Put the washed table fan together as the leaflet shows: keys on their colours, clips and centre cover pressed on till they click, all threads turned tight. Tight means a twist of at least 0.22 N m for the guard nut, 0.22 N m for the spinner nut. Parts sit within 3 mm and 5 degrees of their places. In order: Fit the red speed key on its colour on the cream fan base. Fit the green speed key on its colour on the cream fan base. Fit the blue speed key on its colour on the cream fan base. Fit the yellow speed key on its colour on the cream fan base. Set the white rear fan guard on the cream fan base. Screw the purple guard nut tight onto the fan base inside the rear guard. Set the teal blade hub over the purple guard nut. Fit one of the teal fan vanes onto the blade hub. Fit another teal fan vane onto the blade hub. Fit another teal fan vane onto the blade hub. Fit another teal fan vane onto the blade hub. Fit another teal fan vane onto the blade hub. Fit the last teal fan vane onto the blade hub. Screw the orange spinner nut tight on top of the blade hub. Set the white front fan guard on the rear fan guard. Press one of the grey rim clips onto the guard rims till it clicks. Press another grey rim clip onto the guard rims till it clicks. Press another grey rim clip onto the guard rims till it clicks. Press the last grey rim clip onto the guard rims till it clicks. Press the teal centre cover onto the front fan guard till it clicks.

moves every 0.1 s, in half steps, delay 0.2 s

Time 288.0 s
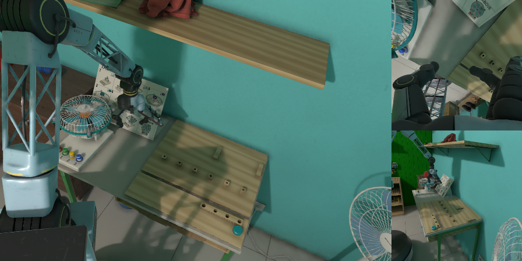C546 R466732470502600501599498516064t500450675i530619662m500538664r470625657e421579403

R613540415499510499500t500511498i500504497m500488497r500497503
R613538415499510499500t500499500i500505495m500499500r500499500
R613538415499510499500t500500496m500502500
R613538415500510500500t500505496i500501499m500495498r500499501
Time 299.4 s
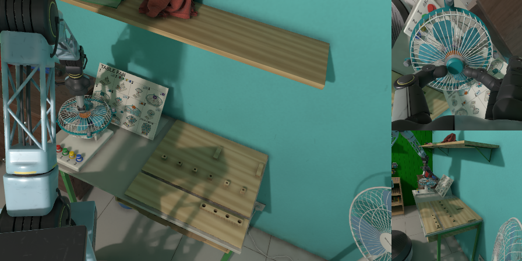C546 R397728499497599511473489596024t500473658i530623658m500521660r470623658e412582407

Rt500501498m500494497r500499500
Rt500510493i500497503m500478488r500494505
Rt500499500i500500499m500499501r500501500
Rt500502502i500501499
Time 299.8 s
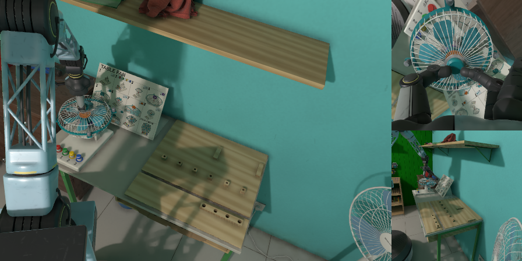C546 R397728499497599511473489596004t500480655i530623659m500508654r470621659e412582407

Rt500500502i500502498m500505504r500502498
Rt500502501m500505502r500501499
R501500501
Rm500503501
R503500500
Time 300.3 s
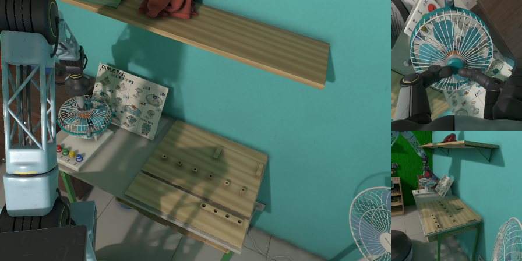C546 R397728499497599511473489596010t500481657i530624657m500514659r470624657e412582407

hold
hold
hold
R501500499
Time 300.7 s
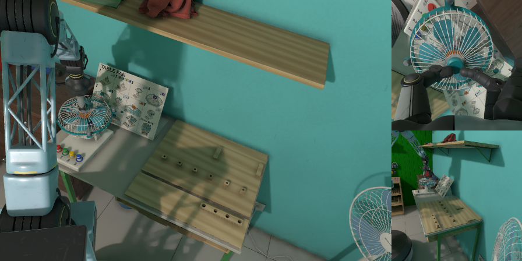C546 R397728499497599511473489596011t500481658i530624657m500516660r470625657e412582407

hold
R503504500
R501508501
R500512500
R500510500
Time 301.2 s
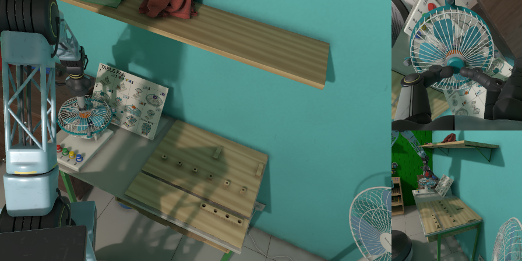C546 R398729499497599511473489596011t500481658i530624657m500516660r470625657e412582407

R500512500
R500516500t500499501
R499518501t500499502
R499518501t500498503
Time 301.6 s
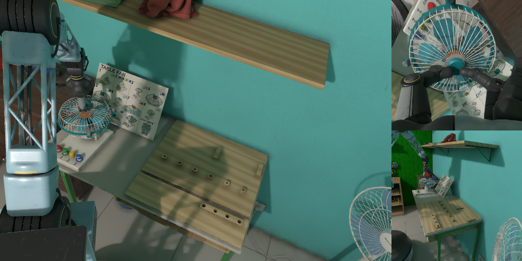C546 R398730499497599510473489596011t500482656i530624657m500517660r470625657e412583408

R499518501t500498504
hold
Rt500497505
Rt500496506m500499501
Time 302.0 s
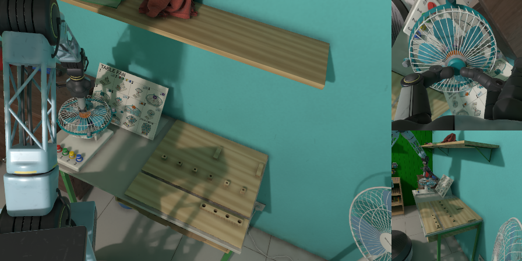C546 R398731499497599510473489596010t500483655i530624657m500517660r470625657e412583408

hold
R499512501t500490507m500505501
R499504501t500487507m500507501
R499488501t500488507m500505500
R499468499t500485506m500504499
R493450482500500500500t500483503m500506499
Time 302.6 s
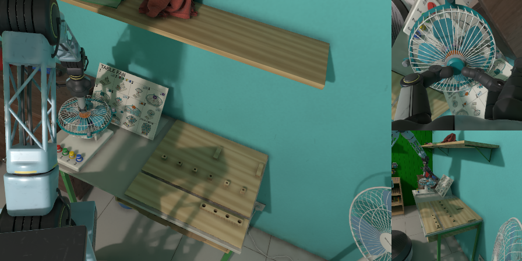C546 R397729499497599510473490596021t500477659i530624657m500522661r470625657e412583408

R482440458497500500500t500490500m500509500
R471446433t500494497m500511501
R464458420494500500500t500495502m500511506
R462468418491500497500t500492508m500512511
